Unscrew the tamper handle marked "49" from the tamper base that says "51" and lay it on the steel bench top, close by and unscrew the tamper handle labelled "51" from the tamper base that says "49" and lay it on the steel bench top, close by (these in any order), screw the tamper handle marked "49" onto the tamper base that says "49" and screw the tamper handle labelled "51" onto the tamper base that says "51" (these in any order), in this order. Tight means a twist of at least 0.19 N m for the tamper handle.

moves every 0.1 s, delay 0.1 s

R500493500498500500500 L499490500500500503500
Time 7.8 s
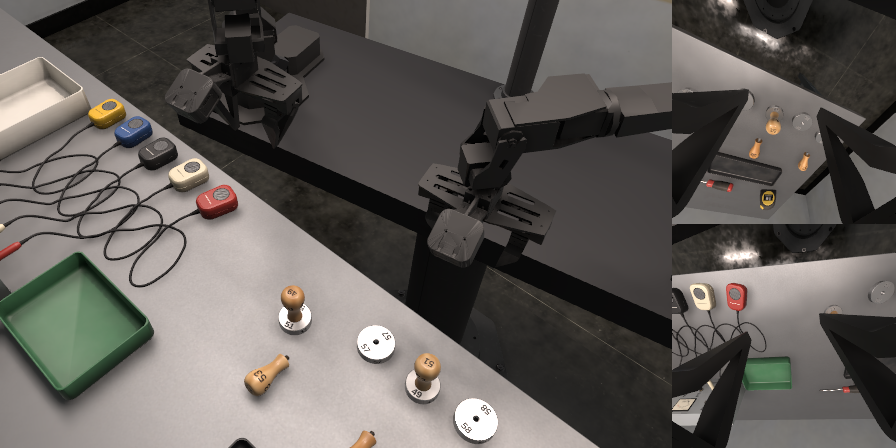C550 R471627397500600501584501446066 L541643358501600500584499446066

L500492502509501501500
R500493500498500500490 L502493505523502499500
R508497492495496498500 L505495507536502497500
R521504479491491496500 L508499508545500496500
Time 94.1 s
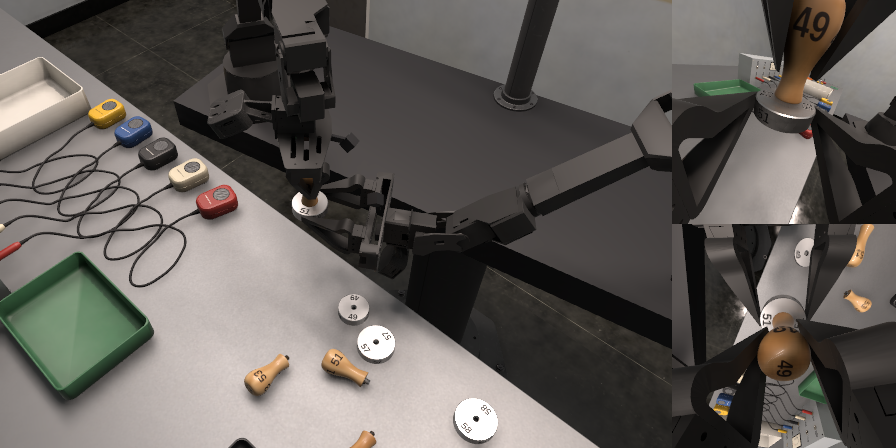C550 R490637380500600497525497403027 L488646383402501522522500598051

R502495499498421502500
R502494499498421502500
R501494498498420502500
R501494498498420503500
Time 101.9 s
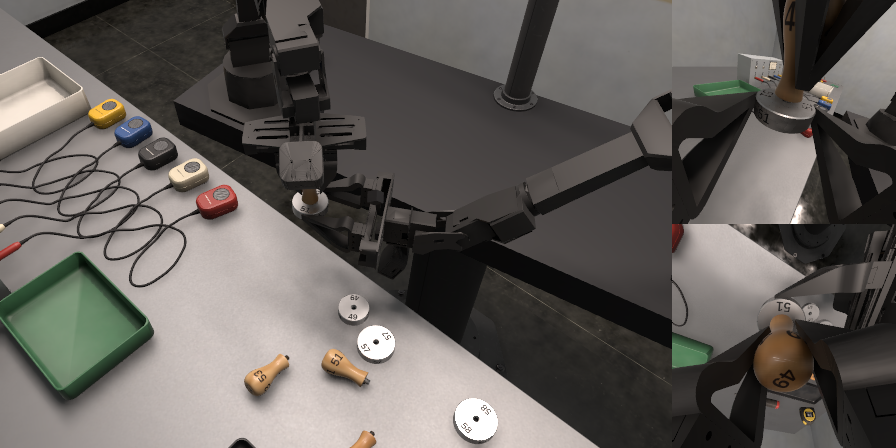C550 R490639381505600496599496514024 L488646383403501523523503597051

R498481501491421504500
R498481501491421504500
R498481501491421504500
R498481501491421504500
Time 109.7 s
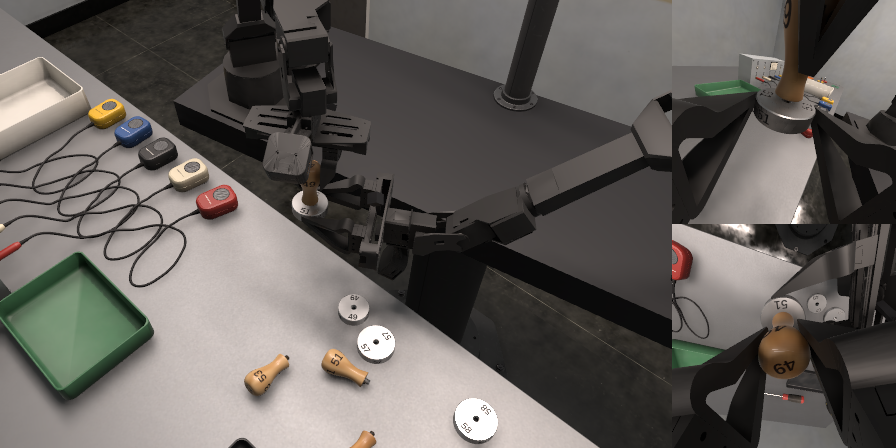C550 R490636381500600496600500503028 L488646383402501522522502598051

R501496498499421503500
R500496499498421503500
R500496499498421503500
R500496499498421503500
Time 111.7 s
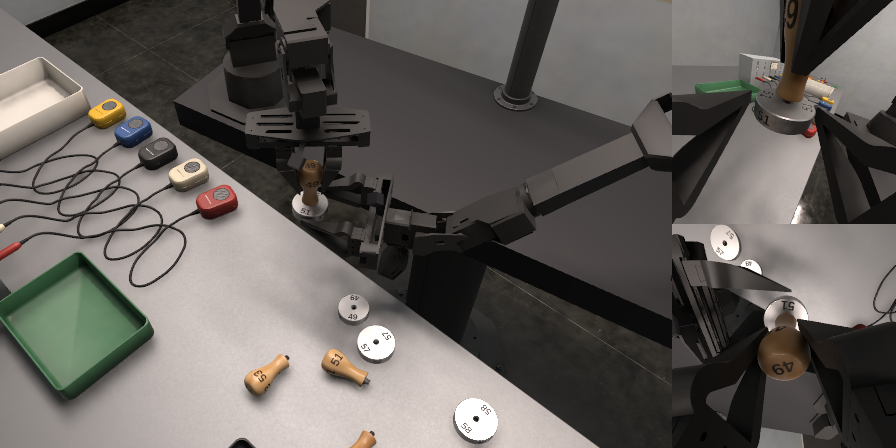C550 R490636380500600496400500496027 L488646382402501522522501598061

R500494500498499499500 L499476501501500505500
R500487500497500496500 L496482502501500503500
R500479501495501492500 L493487503501500501500
R499477501 L493489503
hold
L496492503
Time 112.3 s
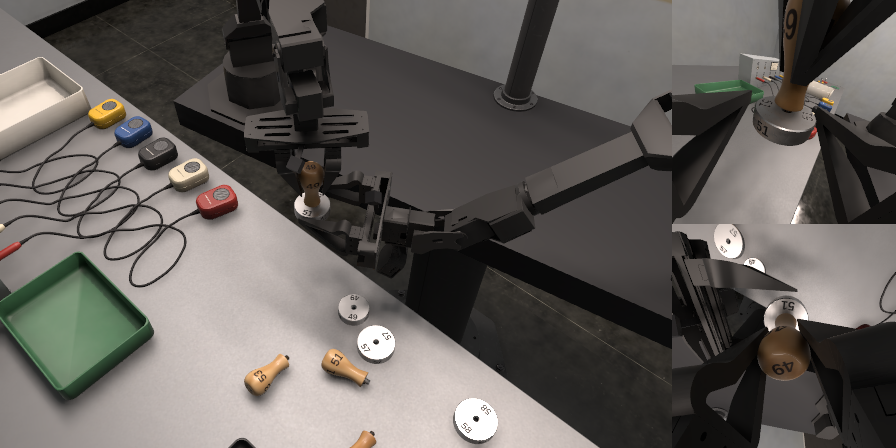C550 R490637380505600497400505497027 L487645383402501521521500598061

hold
L498488502
L501479501501500504500
L505469501501500506500
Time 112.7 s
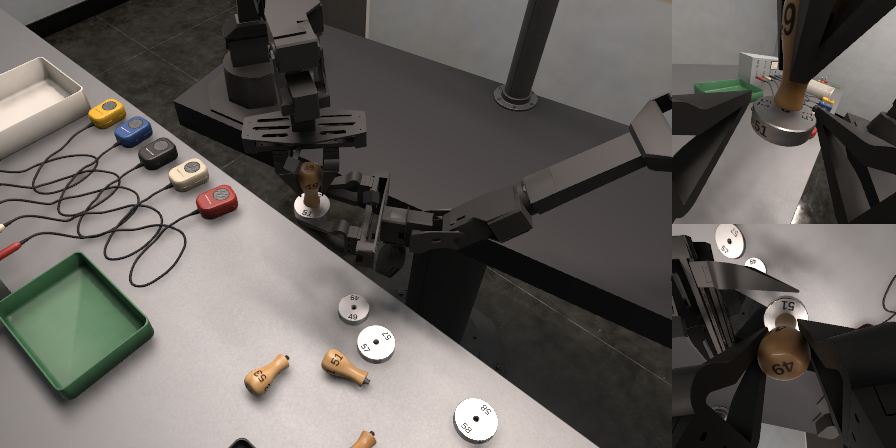C550 R490637380505600497400505497027 L487646383402502521522500598061

L506467501
hold
hold
L502464501
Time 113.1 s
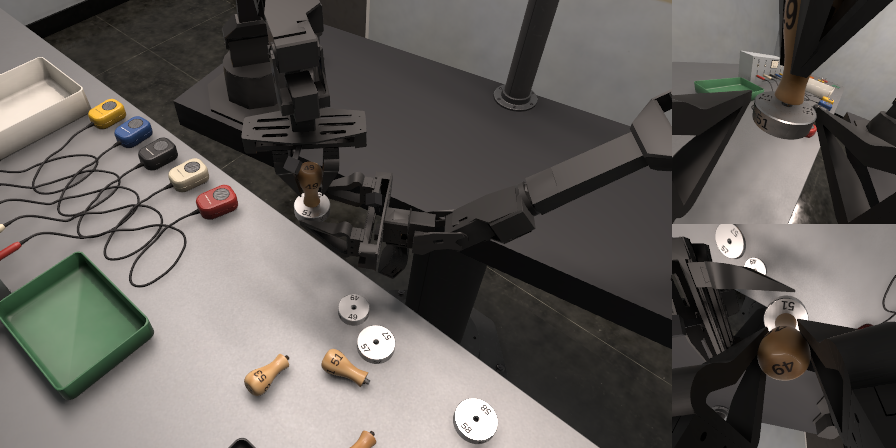C550 R490637380506600497400505497027 L488646383402502521521500598061

L501467501501500506460
L500472500500500505460
L499478500500500504490
L498479499500500504490
L498479499500500504490
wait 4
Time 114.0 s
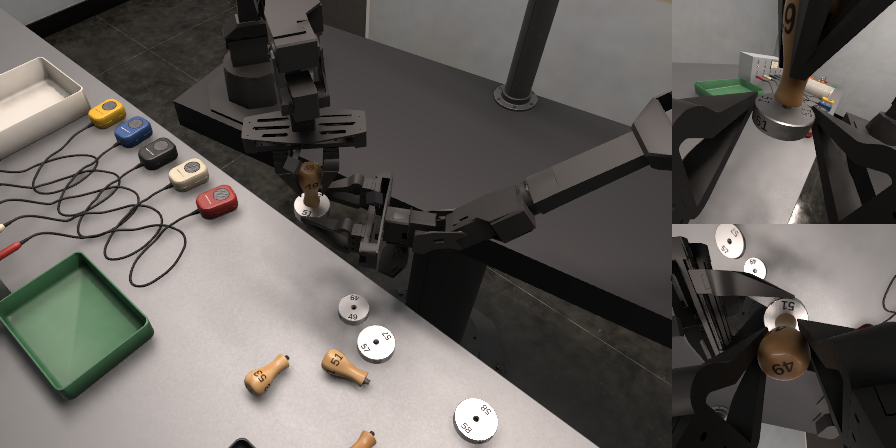C550 R490637380506600497400505497027 L488646383402502521521500598051

R499475501494500498518
hold
hold
hold
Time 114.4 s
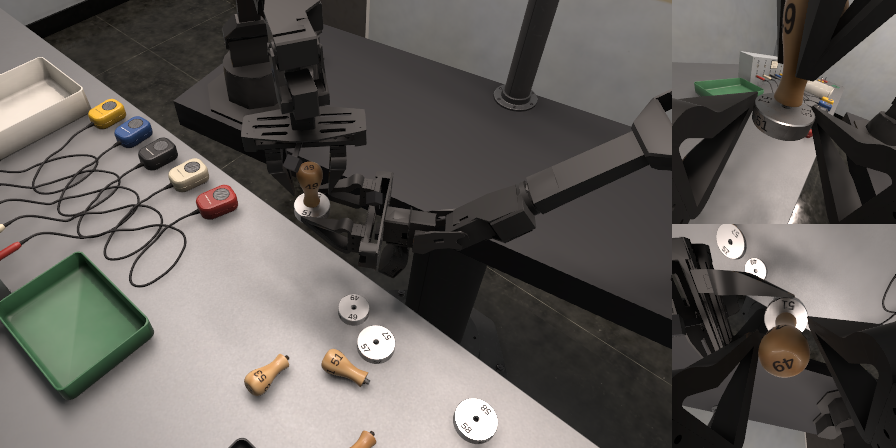C550 R490636380506600496400506497045 L488646383402502521521500598051

R500476501495513497500
R501472500496535496500
R501469500498556495500
R500467500499568494500
R500468501499572494500
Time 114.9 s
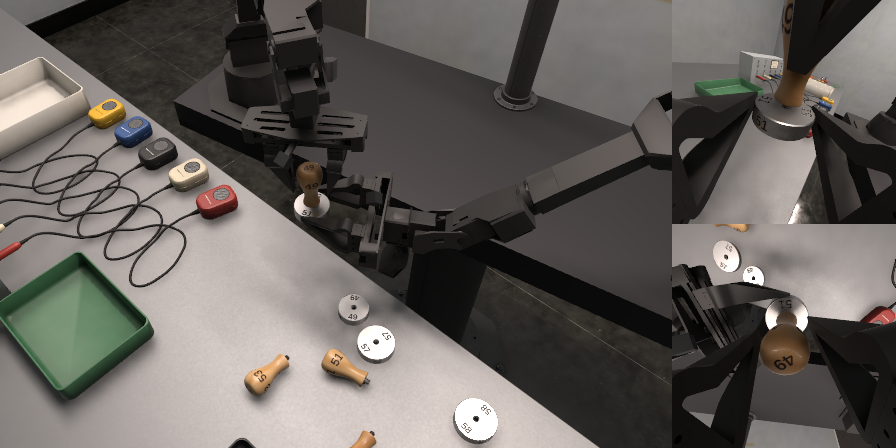C550 R490635380506600496404507527045 L488646383402502521521500598051

R499470501500573494500
R499470501500573494500
R499470501500573493500
R499473501500573493500
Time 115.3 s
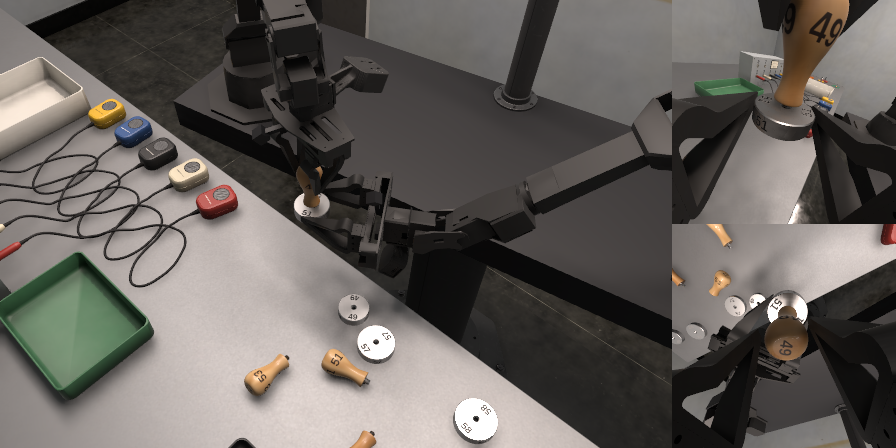C550 R490631380506600495463507593045 L488646383402502521521500598051

R499476501500574493500
R498478501500574494500
R498479501500574494500
R498480501501573494500
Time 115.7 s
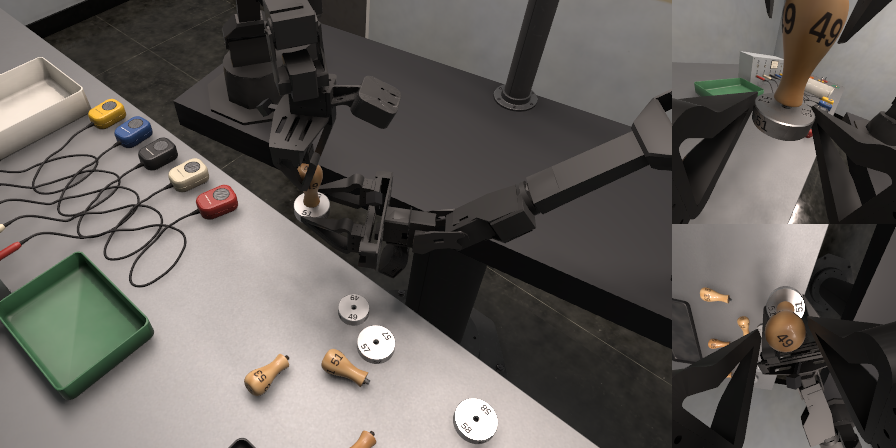C550 R490630380506600495534503594045 L488646383402502521521500598051

R499480502501573493500
R500481502501573493500
R499482501500574493500
R499482501500562494500
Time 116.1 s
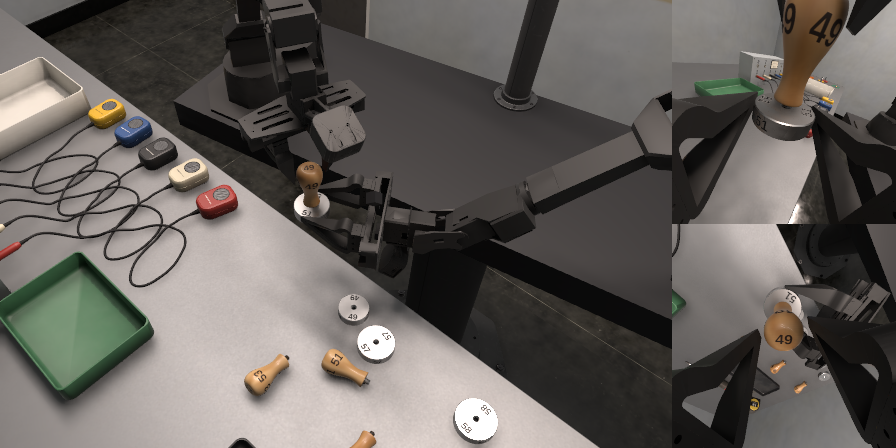C550 R490630380506600495592496539045 L488646383402502521521500598051

R499482501498540496500
hold
hold
R500488499498501501500
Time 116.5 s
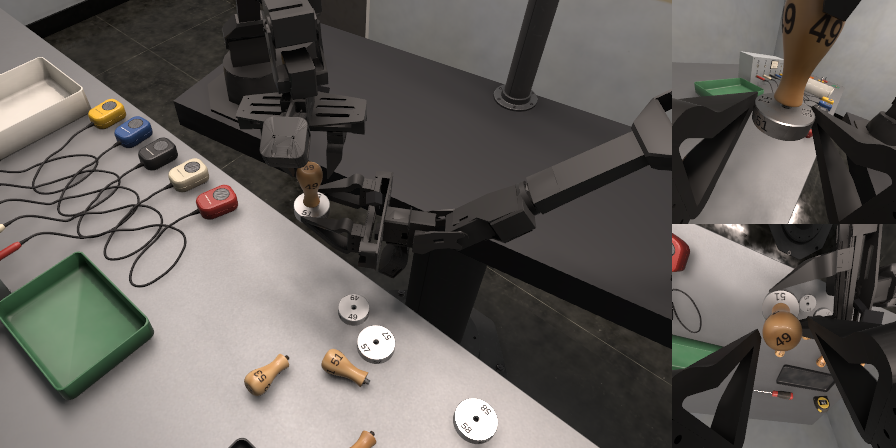C550 R490630380506600495599493486045 L488646383402502521521500598051

R501494497500499502500
R502496497501499502500
hold
hold
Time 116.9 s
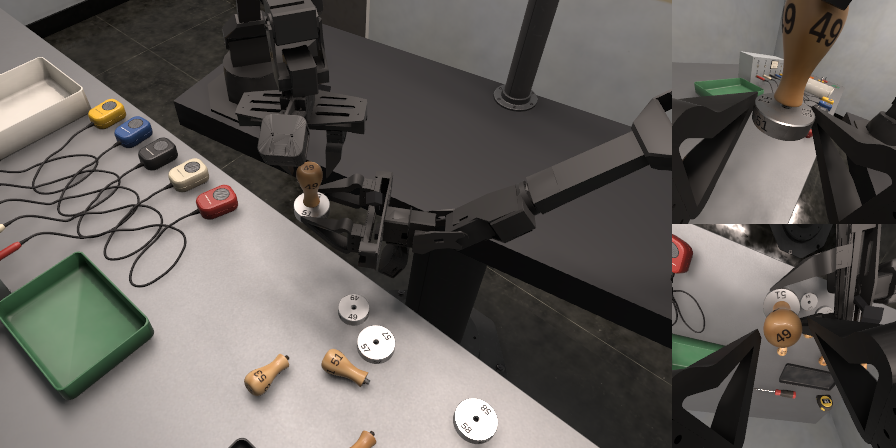C550 R490629380505600496599495485045 L488646383402502521521500598051

hold
R501493502499499500500
R500493505
hold
R500492505
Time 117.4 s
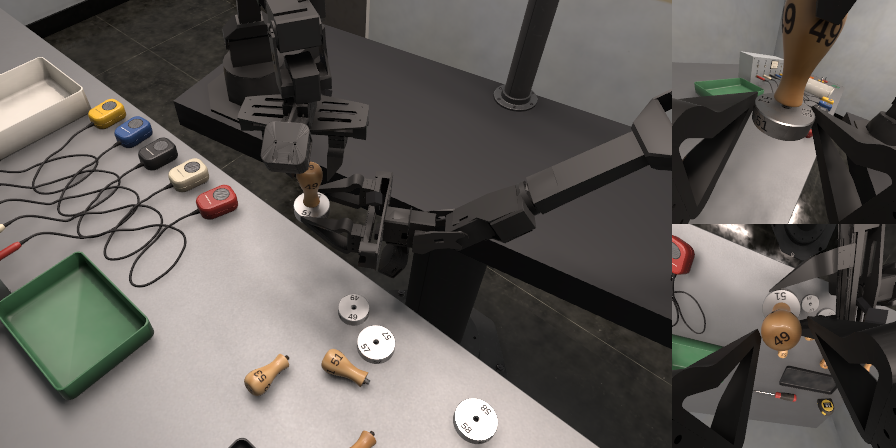C550 R490630380504600498599496486045 L488646383402502521521500598051

hold
hold
R500488503497499500460
R500488502497499500460
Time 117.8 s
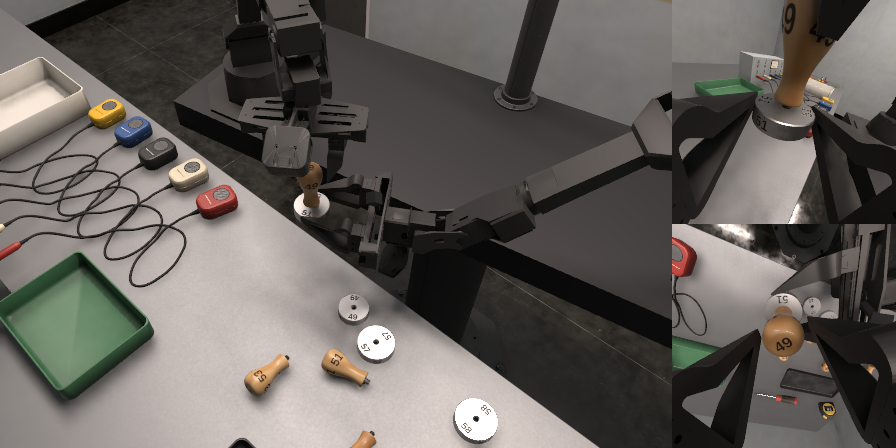C550 R490631380503600499599496486045 L488646383402502521521500598051

R500487502497499500466
hold
R500487502497496499500
R500487501496477500500
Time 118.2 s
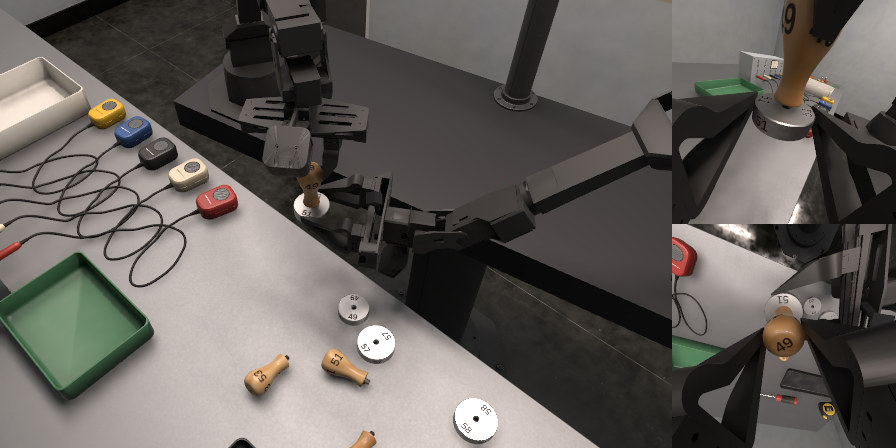C550 R490631380503600499599497486033 L488646383402502521521500598051

R501486500495455500500
R500486500494438500500
R500486500494430501500
R500486500493428501500
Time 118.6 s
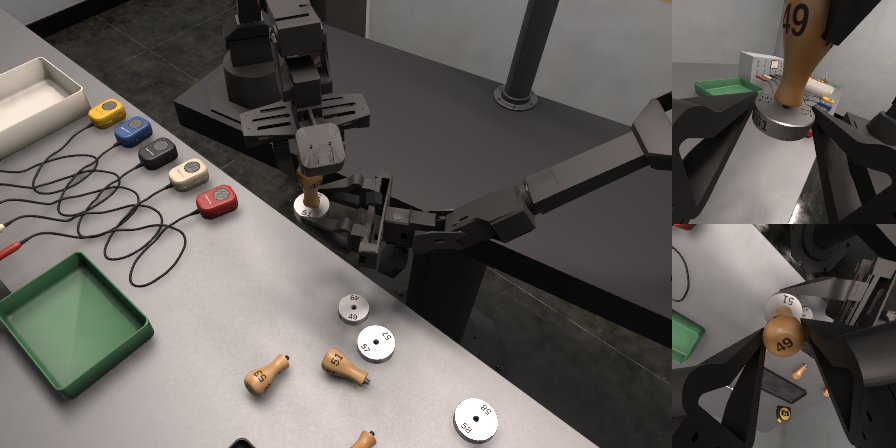C550 R490631380503600499591498542033 L488646383402502521521500598051

R500486500493427501500
R500486500493427501500
R500486501493427501500
R500486501493428501500
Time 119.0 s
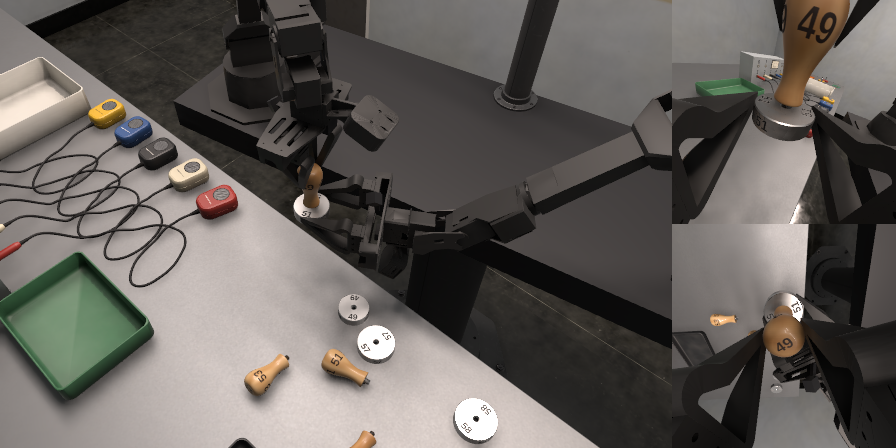C550 R490631380503600499531500595033 L488646382402502521521500598051

R500486501493428501500
R500485501493428501500 L499478501
R500485501493427501500
R500485502493427501500
